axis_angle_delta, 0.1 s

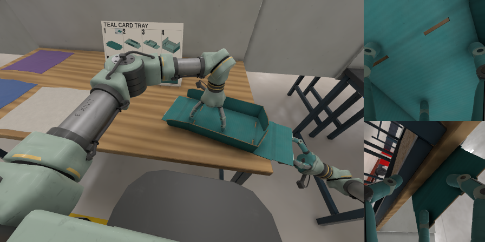R 465 -329 762, 24 94 26, -7 -25 97, 79, tips 0 -48 147, 42 24 147, -42 24 147. L 548 -28 814, 0 0 -100, 97 -26 0, 142, tips 0 82 147, 71 -41 146, -71 -41 146. Base. Head 10 48. Camera 100 12 1274, 65 12 -75, 18 -98 0

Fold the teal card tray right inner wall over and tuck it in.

right position: 0.1 0.1 0.9; gripper: 8.0; thumb: 0.0 0.0 0.0; index: 0.0 0.0 0.0; middle: 0.0 0.0 0.0
left position: 0.0 0.1 -1.1; rotation: -0.20 0.48 -0.86 0.2; gripper: 13.3; thumb: 0.0 -0.4 0.1; index: -0.7 0.6 0.4; middle: 0.7 0.3 0.3
